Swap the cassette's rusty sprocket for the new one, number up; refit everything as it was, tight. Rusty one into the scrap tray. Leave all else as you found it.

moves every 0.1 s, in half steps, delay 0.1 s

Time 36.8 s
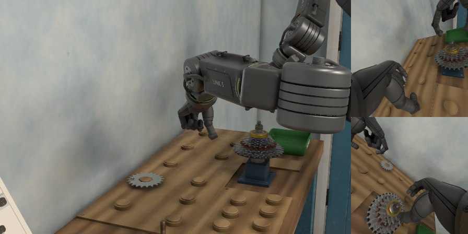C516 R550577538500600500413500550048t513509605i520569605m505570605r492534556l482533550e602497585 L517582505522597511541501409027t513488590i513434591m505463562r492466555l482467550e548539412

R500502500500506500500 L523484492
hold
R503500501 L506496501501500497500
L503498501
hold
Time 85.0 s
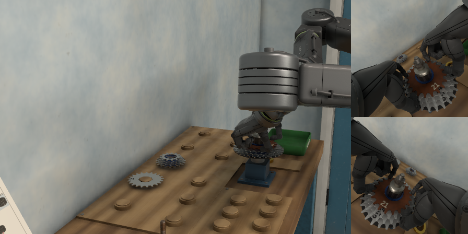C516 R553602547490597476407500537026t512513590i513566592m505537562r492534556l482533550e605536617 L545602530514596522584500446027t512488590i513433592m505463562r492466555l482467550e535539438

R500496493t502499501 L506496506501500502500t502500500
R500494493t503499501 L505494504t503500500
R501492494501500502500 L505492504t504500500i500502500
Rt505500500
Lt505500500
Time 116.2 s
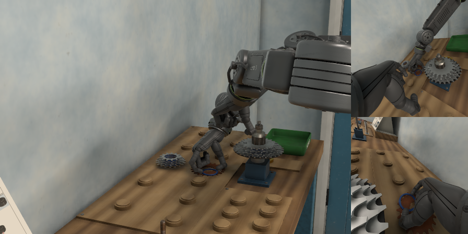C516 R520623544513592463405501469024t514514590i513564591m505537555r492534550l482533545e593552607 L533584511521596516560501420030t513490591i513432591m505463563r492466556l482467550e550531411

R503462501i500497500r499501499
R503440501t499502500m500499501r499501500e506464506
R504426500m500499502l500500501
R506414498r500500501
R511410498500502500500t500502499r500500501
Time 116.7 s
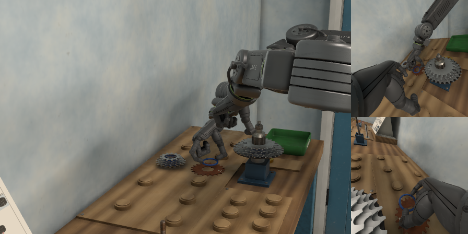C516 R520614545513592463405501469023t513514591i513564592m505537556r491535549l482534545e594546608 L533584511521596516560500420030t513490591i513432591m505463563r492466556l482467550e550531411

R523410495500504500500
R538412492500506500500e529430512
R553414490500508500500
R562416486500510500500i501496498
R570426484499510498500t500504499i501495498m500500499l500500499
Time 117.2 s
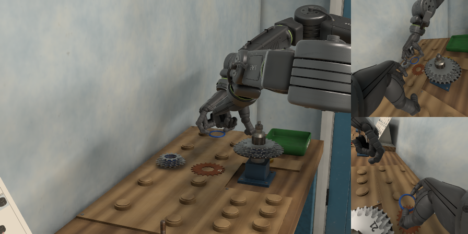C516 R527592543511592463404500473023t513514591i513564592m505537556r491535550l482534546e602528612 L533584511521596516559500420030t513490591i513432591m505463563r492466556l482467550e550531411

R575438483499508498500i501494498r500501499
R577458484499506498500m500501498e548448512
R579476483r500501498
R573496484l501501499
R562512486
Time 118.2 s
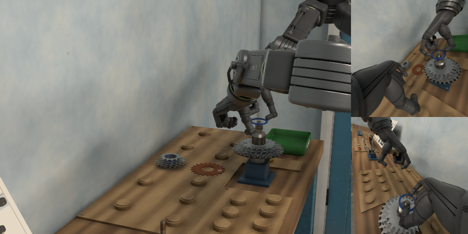C516 R550588538509592462402501479024t513514591i514564592m505537555r492535549l482534544e611521616 L533584511521596516560500420030t513490591i513432591m505463563r492466556l482467550e550531411

R503518501l500500501
R503510501
hold
hold
hold
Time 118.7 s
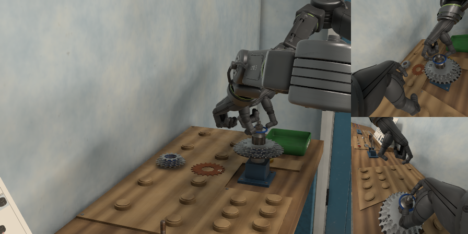C516 R550592538509592462402500479024t513514591i514564592m505537556r492535550l482534545e611523616 L533584511521596516560501420030t513490591i513432591m505463563r492466556l482467550e550531411

R502502499e495498496
R502506499e494498494
R502510499
R502512499
R502512499
R503512498
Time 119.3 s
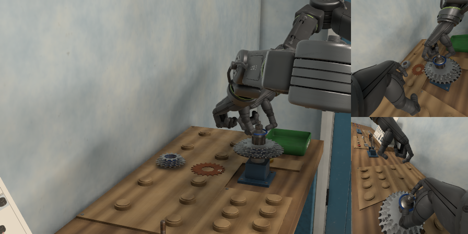C516 R550593538509592462402500479024t513514591i514564592m505537557r492535550l482534545e610523616 L533584511521596516560500420030t513490591i513432591m505463563r492466556l482467550e550531411

hold
R503504501
hold
hold
R503500501
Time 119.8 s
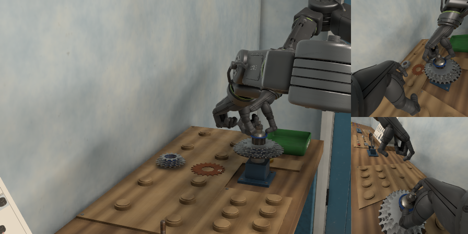C516 R550595538509592462402500479024t513514591i514564592m505537557r492535550l482534545e609525616 L533584511521596516560501420030t513490591i513432591m505463563r492466556l482467550e550531411

R501500502
hold
R502500499
hold
R503500498
hold
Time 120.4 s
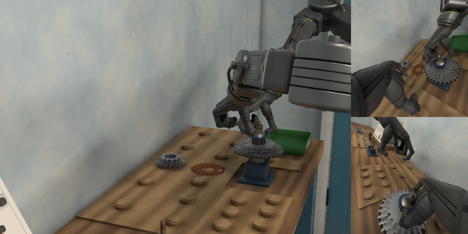C516 R549595538509592462402500479024t513514591i514564592m505537557r492535550l482534545e609525616 L533584511521596516560500420030t513490591i513432591m505463563r492466556l482467550e550531411

R503502501
R503502501
R503502501
R503502501
hold
hold
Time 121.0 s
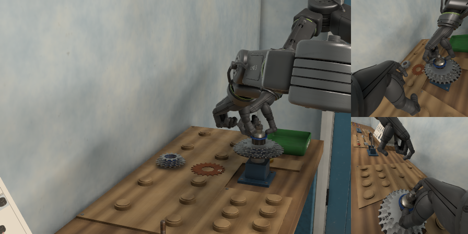C516 R550596538509592462402500479024t514514590i514564592m505537557r492535550l482534545e609526616 L533584511521596516560501420030t513490591i513432591m505463563r492466556l482467550e550531411

hold
Rt499502500i500497500
Rt500501500i500499500
Rt500499500i500501500
Rt499498500i500502500
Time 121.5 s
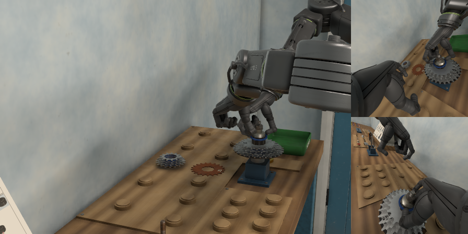C516 R550596538509592462402500479024t514514591i513564592m505537557r492535550l482534545e609526616 L533584511521596516560500420030t513490591i513432591m505463563r492466556l482467550e550531411

Rt500498500i500503500
Rt499495501i499506501m500500502r500500502l500500501
Rm500499504r500499502l501499502
Rm500499504r500499504l501499503
Rm500500503
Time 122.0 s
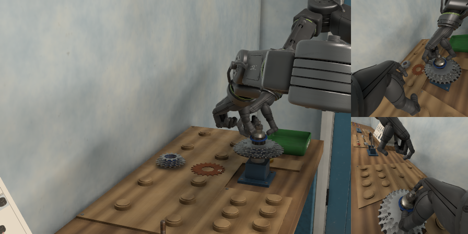C516 R549596538509592462402500479031t513509591i513569593m505537559r492534552l482534547e609526616 L533584511521596516560500420030t513490591i513432591m505463563r492466556l482467550e550531411

Rm500500502
Rr500500501l500500501
R503492501l500500501
R503482501l500500501
R503462501
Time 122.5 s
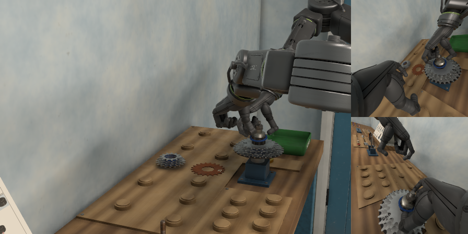C516 R549595538509592462402500479032t512508592i512570593m505536562r492534555l482533549e609526616 L533584511521596516560500420030t513490591i513432591m505463563r492466556l482467550e550531411

R502444499
R492432503
R479432508
R455448519500498500500e500478488
R436472529503496501500
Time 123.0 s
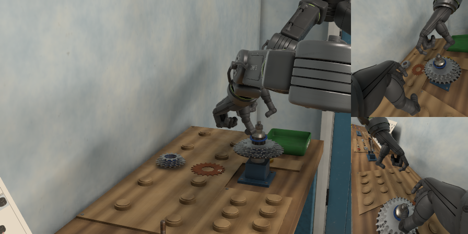C516 R547583539509592462402500479032t512508592i512570593m505536562r492534555l482533550e612518615 L533584511521596516560501420030t513490591i513432591m505463563r492466556l482467550e550531411

R431500532507490503500
R440522533512484507500
R457538530516476511500
R472548527522472512500
R480552525523468514500
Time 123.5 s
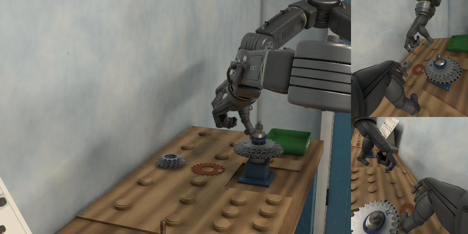C516 R534585546509595470406499467032t512508592i512570593m505536562r492534555l482533550e607523614 L533584511521596516560500420030t513490591i513432591m505463563r492466556l482467550e550531411

R483554525526468514500e479532497
R483554525526466514500e477530493
R485554524525468513500
R483556522522470512500
R485560521519474512500
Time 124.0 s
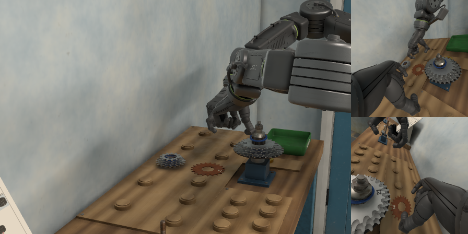C516 R529599553504600492418499442032t512508592i512570593m505536562r492534555l482533550e602532613 L533584511521596516560500420030t513490591i513432591m505463563r492466556l482467550e550531411

R485564517515480509500
R485566514510488505500
R489556509
R493540504501498502500e488522493
R497520502
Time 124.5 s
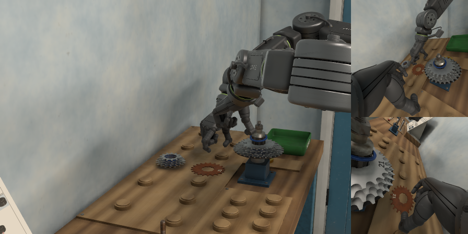C516 R525612556501600500424500434032t512508592i512570593m505536562r492534555l482533550e598540612 L533584511521596516560500420030t513490591i513432591m505463563r492466556l482467550e550531411

R500508500
hold
hold
R503498501
R503494501t500503499i500498499
R503472501t501505499i501496499
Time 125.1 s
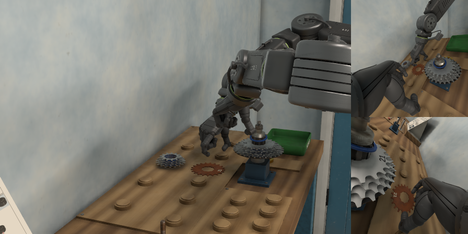C516 R525614556500600500425500434032t512508592i512570593m505536562r492534555l482533550e598540611 L533584511521596516560501420030t513490591i513432591m505463563r492466556l482467550e550531411

R503448498i501496499
R514422489t501505499
R524406478t500501500e517444501
R536400463t500503500i500496499m500500499r500500499l500500499e519432497
R542400454i500496500m500500501r500500501l500500501
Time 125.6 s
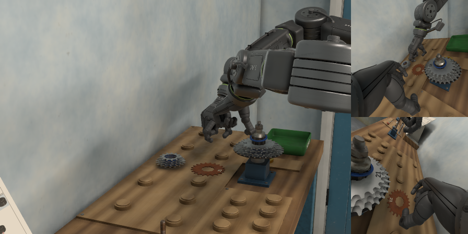C516 R526602554500600500424500435024t513515590i513566592m505536562r492534555l482533550e600534612 L533584511521596516560500420030t513490591i513432591m505463563r492466556l482467550e550531411

R546404449t500501500i500498500m500501500r500501500l501500500
R545412452499504498500t500499500i500499500m500500501r500500501l500500501
R543436463492512495500i500498500
R539464475486520492500t500502499i500495499m500500498r500500498l500500499
R534486486479528490500t500500499i500499500m500500499r500500499l501500500e520482506
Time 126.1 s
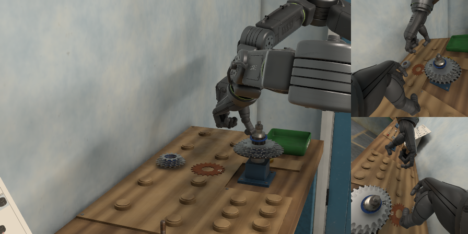C516 R535582544500600499423499437022t513515591i514562591m505537563r492534556l482533550e605520611 L533584511521596516560500420030t513490591i513432591m505463563r492466556l482467550e550531411

R531496490476532489500t501501500i500502500m500500501r500500501e520484506
R532500491476534489500t500500501m500500501r500500501
R532500491476534489500
R532500491478532488500
R532502491478532488500
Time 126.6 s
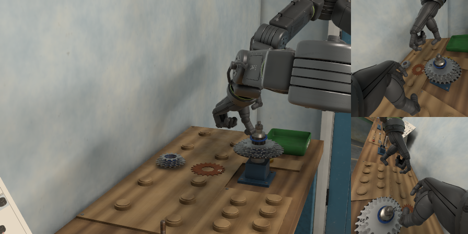C516 R543580541506598481410497457020t513516591i514562591m505537562r492534556l483533550e610516612 L533584511521596516560500420030t513490591i513432591m505463563r492466556l482467550e550531411

R532504491478532488500
R531504492479532490500
R525516494483526492500e506504506
R517528496490516495500
R510542496493508497500
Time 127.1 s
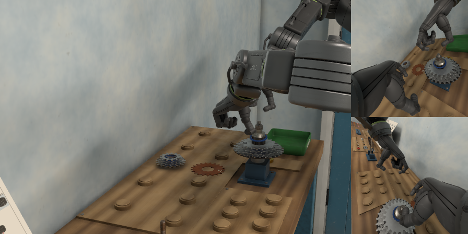C516 R549581538507593464402500481021t513516591i514562591m505537562r492534555l483533550e614516614 L533584511521596516560500420030t513490591i513432591m505463563r492466556l482467550e550531411

R503546498
R503544501
R503534501
R504524500
R504518500
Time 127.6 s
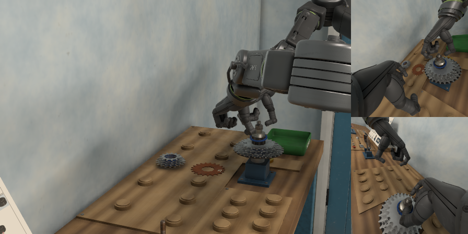C516 R550591538507592461401501484021t513516591i514562591m505537562r492534555l483533550e610523616 L533584511521596516560500420030t513490591i513432591m505463563r492466556l482467550e550531411

R503516501
R503514501
R501512502
R502510499
R502508499
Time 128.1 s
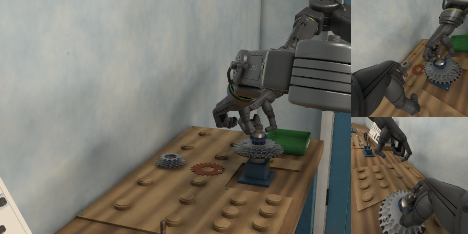C516 R550594538507592461401501484021t513516591i514562591m505537562r492534555l483533550e610525616 L533584511521596516560500420030t513490591i513432591m505463563r492466556l482467550e550531411

R502506499501496502500e494494494
R503504501501484502500e495480489
R503502501502472499500e496472486
R500500500500464500500e494482487
R499498498500460500500e493506497
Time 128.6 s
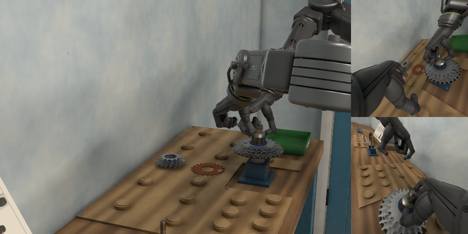C516 R550596538510592462403501476021t513516591i514562591m505537562r492534555l483533550e609524615 L533584511521596516560500420030t513490591i513432591m505463563r492466556l482467550e550531411

R497498499500458500500
R500498500500458500500
R502498499498458501500
R503500498498456501500
R503500498498456501500
